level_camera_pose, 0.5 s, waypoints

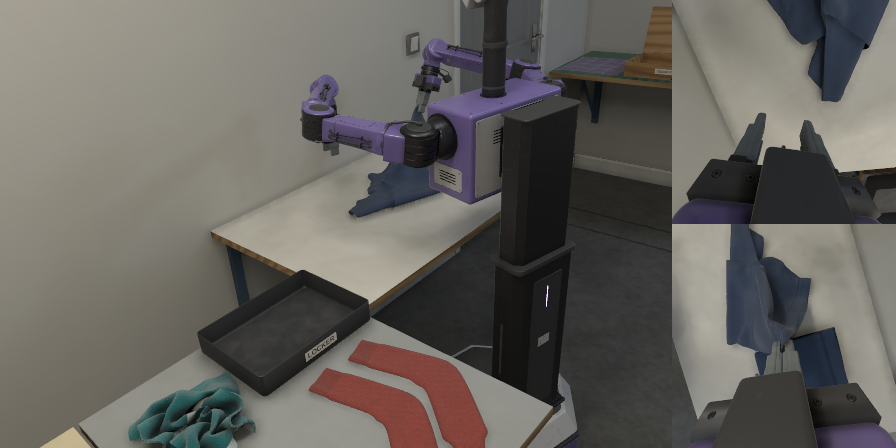R 248 654 2114, -33 91 -27, -63 0 78, 4. L -87 698 1895, 0 100 0, 44 -1 -90, 50. Base. Camera 900, -5 46 89, 100 10 0
R562664778467591473437500578004 L478675724500600500544499410050 B500500500

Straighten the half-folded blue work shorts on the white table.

R549663769470591470430500571000 L478674723500600500545500411050 B519499453
